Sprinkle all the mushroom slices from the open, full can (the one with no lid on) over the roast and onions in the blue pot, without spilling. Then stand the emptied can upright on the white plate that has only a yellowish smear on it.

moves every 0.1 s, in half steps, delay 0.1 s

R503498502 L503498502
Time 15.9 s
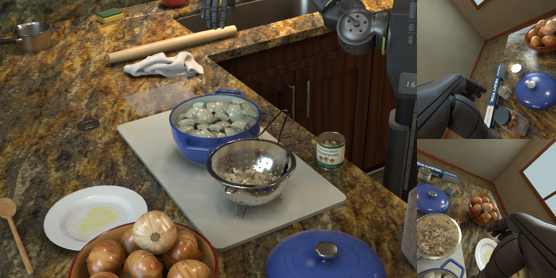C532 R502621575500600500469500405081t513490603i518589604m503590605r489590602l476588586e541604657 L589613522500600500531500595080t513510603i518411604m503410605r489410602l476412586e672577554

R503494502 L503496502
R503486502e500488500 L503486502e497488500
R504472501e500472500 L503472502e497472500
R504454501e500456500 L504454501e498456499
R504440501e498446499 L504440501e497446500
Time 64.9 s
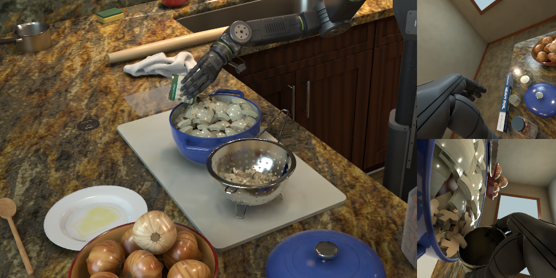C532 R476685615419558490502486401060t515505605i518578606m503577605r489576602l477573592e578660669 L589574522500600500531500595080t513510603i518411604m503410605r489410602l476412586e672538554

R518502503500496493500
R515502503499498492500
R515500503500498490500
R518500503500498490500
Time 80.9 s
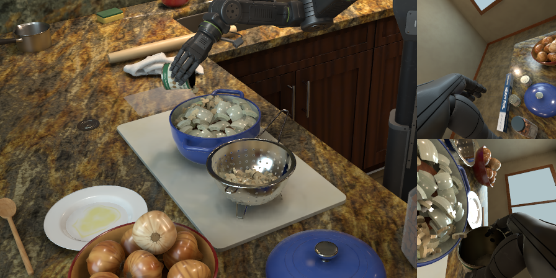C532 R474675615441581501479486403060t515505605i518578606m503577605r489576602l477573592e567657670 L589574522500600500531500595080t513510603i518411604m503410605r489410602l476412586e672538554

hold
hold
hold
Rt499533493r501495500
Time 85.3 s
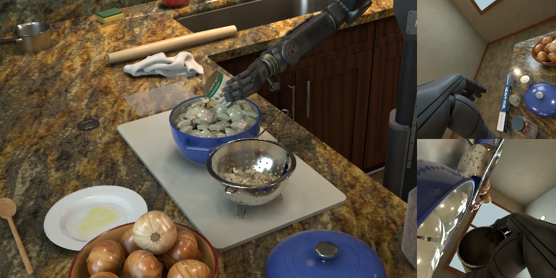C532 R501678595404523485512489401060t515505605i518577606m503577605r489576602l477573592e592653675 L589574522500600500531500595080t513510603i518411604m503410605r489410602l476412586e672538554

R509502501
R486494500
R484492499
R500496500
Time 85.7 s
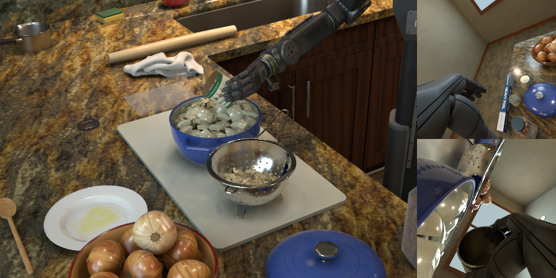C532 R500678595404523485513489401060t515505605i518577606m503577605r489576602l477573592e592653675 L589574522500600500531500595080t513510603i518411604m503410605r489410602l476412586e672538554

R512502501
hold
hold
hold
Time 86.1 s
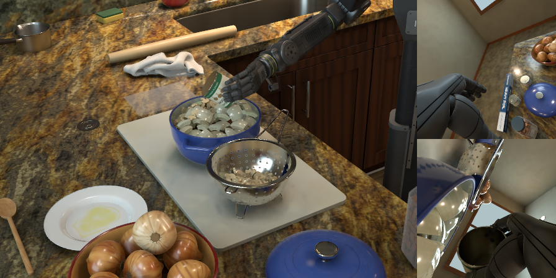C532 R500678595404523485512489401060t515505605i518577606m503577605r489576602l477573592e592653674 L589574522500600500531500595080t513510603i518411604m503410605r489410602l476412586e672538554

hold
hold
hold
hold
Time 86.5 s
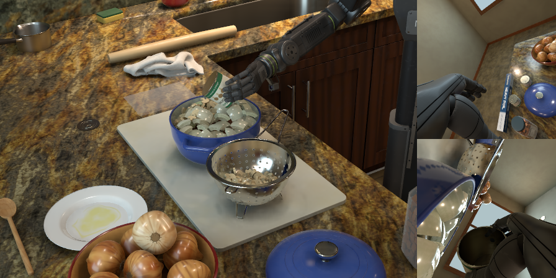C532 R500679595404523485512489401060t515505605i518577606m503577605r489576602l477573592e592653674 L589574522500600500531500595080t513510603i518411604m503410605r489410602l476412586e672538554

hold
hold
hold
hold
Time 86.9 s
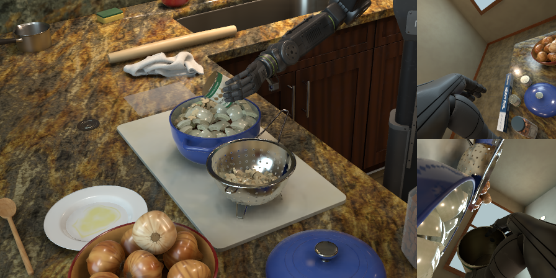C532 R500678595404523485513489401060t515505605i518577606m503577605r489576602l477573592e592653674 L589574522500600500531500595080t513510603i518411604m503410605r489410602l476412586e672538554

hold
hold
hold
hold
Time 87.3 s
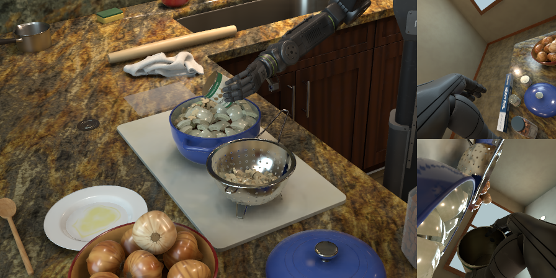C532 R500679595404523485512489401060t515505605i518577606m503577605r489576602l477573592e592653674 L589574522500600500531500595080t513510603i518411604m503410605r489410602l476412586e672538554

hold
hold
Rt501533494i501485500m499488499
hold
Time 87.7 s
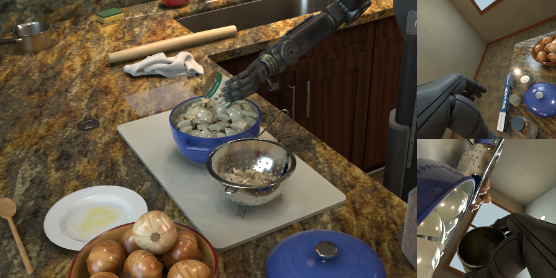C532 R500679595404523485512489401060t515505605i518577606m503577605r489576602l477573592e592653674 L589574522500600500531500595080t513510603i518411604m503410605r489410602l476412586e672538554

hold
hold
hold
hold
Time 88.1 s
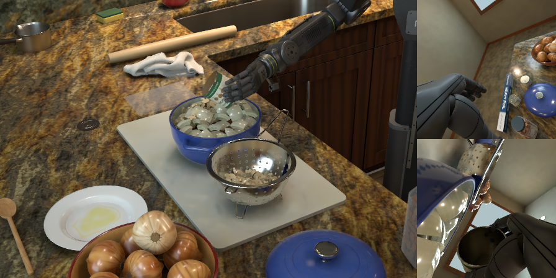C532 R500679595404523485512489401060t516505605i518577606m503577605r489576602l477573592e592653674 L589574522500600500531500595080t513510603i518411604m503410605r489410602l476412586e672538554

hold
hold
hold
hold
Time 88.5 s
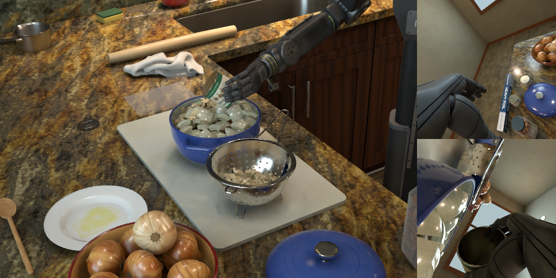C532 R500679595404523485513489401060t516505605i518577606m503577605r489576602l477573592e592653674 L589574522500600500531500595080t513510603i518411604m503410605r489410602l476412586e672538554

hold
hold
hold
Rt499533494
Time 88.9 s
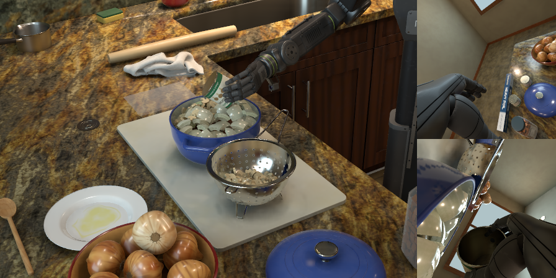C532 R500679595404523485512489401060t516505605i518577606m503577605r489576602l477573592e592653674 L589574522500600500531500595080t513510603i518411604m503410605r489410602l476412586e672538554

hold
hold
hold
hold
